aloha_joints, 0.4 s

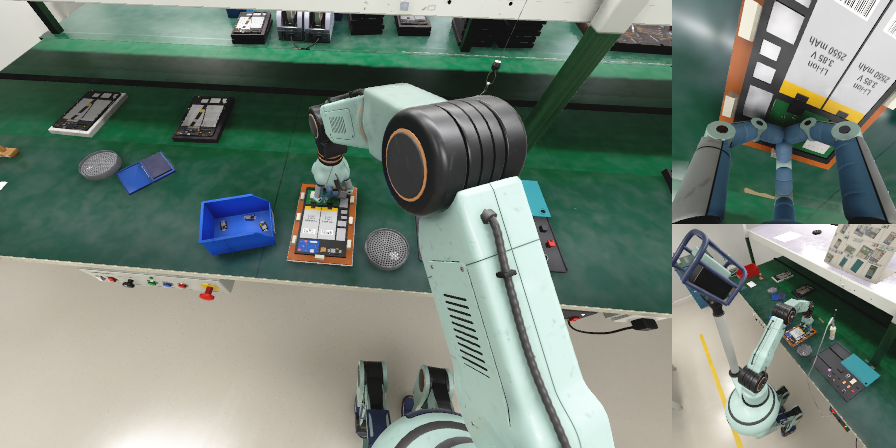R joints -26 43 73 -6 53 -54, 527 271 18, 1 1 -100, 12 99 1, 1, tips 0 -9 130, 7 4 130, -7 4 130. Torso joints 160. Base. Head 5 58. Camera 47 215 636, 53 5 -85, 9 -100 0
[-0.456, 0.749, 1.275, -0.102, 0.930, -0.942, 0.01, 0.000, -0.009, 0.130, 0.007, 0.004, 0.130, -0.007, 0.004, 0.130, 0.160, 0.000, 0.000, 0.000, 0.086, 1.012]

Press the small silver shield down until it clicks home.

[-0.456, 0.768, 1.274, -0.102, 0.919, -0.945, 0.00, 0.000, 0.000, 0.125, -0.005, -0.003, 0.121, 0.005, -0.003, 0.121, 0.160, 0.000, 0.000, 0.000, 0.086, 1.012]
